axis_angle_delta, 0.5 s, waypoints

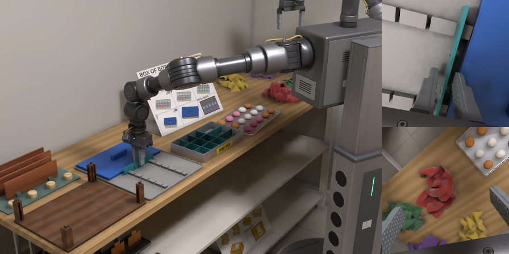R 569 -129 411, 0 0 -100, 0 100 0, 110. L 301 750 33, 0 0 -100, 90 44 0, 20. Camera -1438 1388 991, 82 -41 -41, -45 -89 -1

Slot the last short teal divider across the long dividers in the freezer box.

right position: 0.0 0.0 0.0; rotation: 0.14 -0.04 -0.99 0.1
left position: 0.0 0.0 0.1; gripper: 0.0
